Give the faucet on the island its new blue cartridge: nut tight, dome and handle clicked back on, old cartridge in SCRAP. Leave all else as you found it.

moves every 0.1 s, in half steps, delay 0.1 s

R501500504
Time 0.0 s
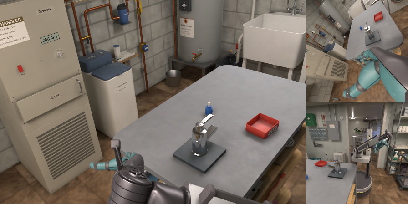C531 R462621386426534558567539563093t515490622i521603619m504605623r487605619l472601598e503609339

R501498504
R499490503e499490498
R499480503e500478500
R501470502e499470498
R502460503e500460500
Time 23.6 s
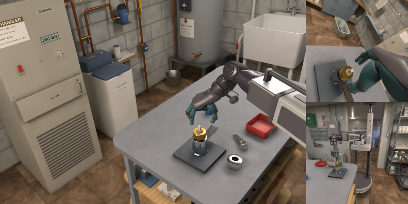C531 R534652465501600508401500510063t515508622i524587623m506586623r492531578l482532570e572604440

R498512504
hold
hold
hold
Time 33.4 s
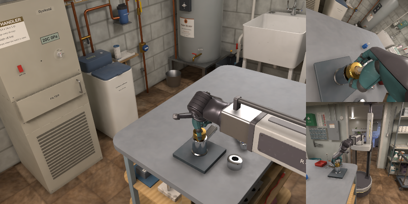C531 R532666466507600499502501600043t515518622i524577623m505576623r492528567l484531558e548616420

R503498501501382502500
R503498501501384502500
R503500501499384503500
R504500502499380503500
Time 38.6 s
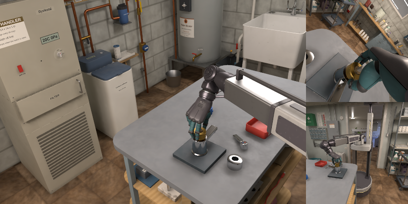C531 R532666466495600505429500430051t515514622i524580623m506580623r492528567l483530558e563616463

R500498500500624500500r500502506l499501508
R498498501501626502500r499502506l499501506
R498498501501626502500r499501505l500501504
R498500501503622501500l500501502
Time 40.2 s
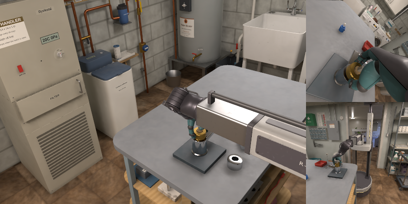C531 R532666466503600495580500561047t515516622i524578623m507579623r491531579l482532570e529616431

Rr500499496l502499496
R500500500500500500500t502518496i499490499m500489498r500499496l502499496
Rr500499496l501499496
Rr500499496l501499496
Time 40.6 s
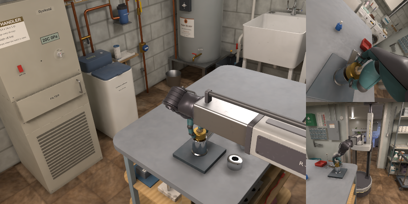C531 R532666466504600494582500558043t515518621i524576623m506577623r492530574l483531565e528616432

R500500500500486500500r500499496l501499496
R498500501500460500500t501517496r500499496
R498500501498428501500
R500500500498398501500r500499496l500501499
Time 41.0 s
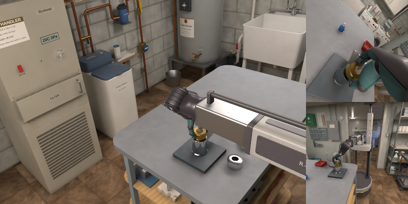C531 R532666466505600495574500567043t516518621i524576623m506577623r492529570l484530560e530616430

R500500500501380502500
R499500498501374502500r500500496l500501499
R501500497501376502500
R502500499501380502500
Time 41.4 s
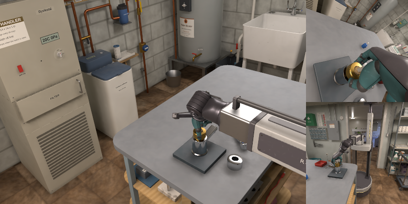C531 R532666466508600499493501600043t515518621i524576623m506577623r492528567l484531558e553615420

R503500501501382502500t500517496r500500497l500500499
R503500501501382502500
R503500501499380503500
R504500502499378503500
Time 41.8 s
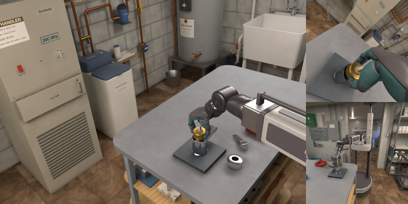C531 R532666465506600505427501569043t515518621i524576623m506577623r492528565l483531556e565615426

R502500503499374503500
R502500503498374501500
R502500503498374501500t500510498i500494499m500493498
R502500503498374501500t500502500i500499500m500499500r500500499
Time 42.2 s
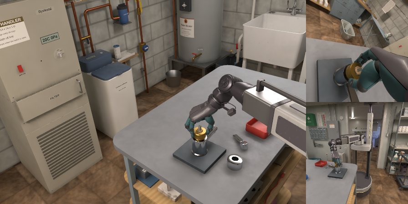C531 R532666465500600508401501488043t515518621i524576623m506576623r492528565l483531556e571615446

R501500504497382499500t500499500i500501500m500501500r500500501
R501500504497402499500i500501500m500501500r499500500
R501500504497442499500i500501500m500501500r500500499
R501500502499500498500t499500500i500501500m500502500r500500499
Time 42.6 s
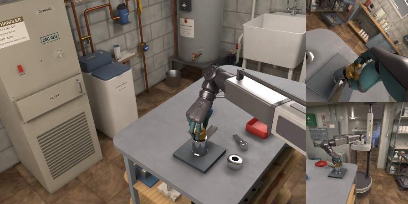C531 R532665466494600505441500419047t516516622i524577623m506578623r492528566l483531556e560616466

R500500500499554498500t499496500i500504500m500504500
R500500500500594500500t499495500i499505500m500504500
R501500502500616500500i500503500
R500500500500624500500t500499500i500502500r500500503l500499504
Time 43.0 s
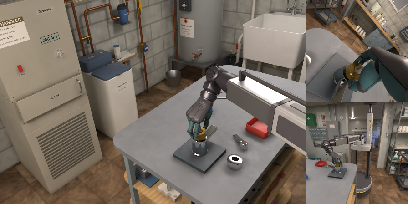C531 R532666466496600506421500438053t515513622i524581623m506581623r492528565l483531556e565616461

R500500500501626502500t501501500r499502509l499500508
R500498500501626502500t501502500l499500507
R500498500501624502500i500499500r500501505l499502509
R497498502503622501500i500499500r500502505l500502507
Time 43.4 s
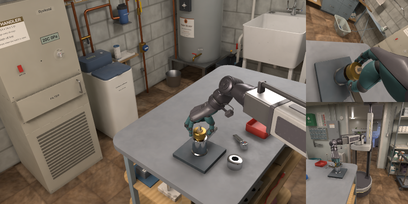C531 R532666465502600506403501522055t515512622i524583623m506582623r491529573l482530562e571616438

R497498502503620501500r500501503l500501503
R497498502503618501500r500501503l500501502
R498500504502618499500t500501501m500497500l500501503
R499500506503622498500t500504501i500497500m500494500
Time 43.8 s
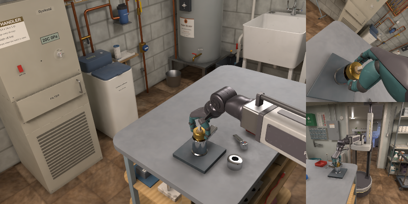C531 R532666465506600501453501588054t515513622i524582623m506582623r491531577l482532568e561615422

R499498506502624496500t500504500
R499498506501626497500t500504500i500497500m500494500l500500501
R499498506501622497500i500497500m500500499
R501500504501602497500t500497500i500496500
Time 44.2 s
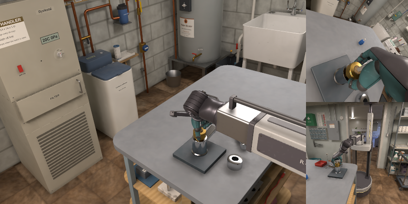C531 R532666466505600496538501592047t515516622i524579623m506578624r492531578l482532570e540615423

R499500503501568497500i500496500
R501500502499512498500t500500499i500499500m500499500
R500500500499456498500t501508499i499497500m500496500r500500498l501500499
R500500500499412498500t501516497i499493499m500492499r500499496l501499496
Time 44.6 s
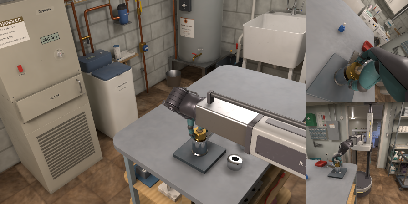C531 R532666466504600495576500565049t515514622i524577623m506579623r492531578l482532570e530616430

R500498500500388500500t501518496i499490499m500490498l502499496
R500498500501376502500r500499496l502499496
R502498499501374502500t500517497i499490499m500490498r500499496l502500496
R502498499501378502500r500499496l501499496
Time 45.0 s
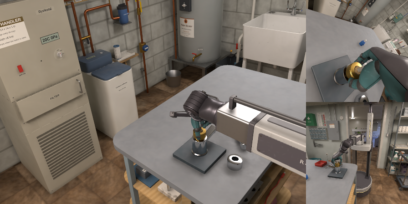C531 R532666466507600498513501599044t516518622i524576623m506577623r492530575l483531566e546615421

R502498499501380502500i499489499r500499496l501499496
R503498501501382502500t500516496m500489497r500499496l500499496
R504498502501382502500
R502500503499378503500r500499496l500500498
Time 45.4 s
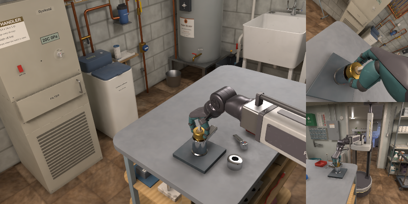C531 R532666465506600505426501567043t515519622i524577623m507577623r492529570l484530560e567615428

R502500503499376503500r500499496l500501498
R502498503499374503500
R502498503498374501500t500514497i499492499m499492498
R502500503498374501500t500505499i500497499m500497499r500501500l500500501
